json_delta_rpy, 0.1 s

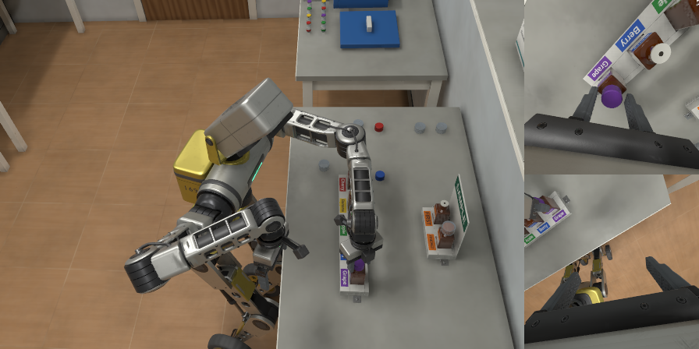R 281 -290 326, 0 0 -100, 0 -100 0, 110. L 454 -92 113, 0 0 -100, 66 75 0, 46. Base. Camera 588 -893 1469, -30 58 -76, 92 37 -8

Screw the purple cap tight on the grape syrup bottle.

{"left": {"rotation": {"roll": 0.0, "pitch": 0.0, "yaw": 2.7}}}
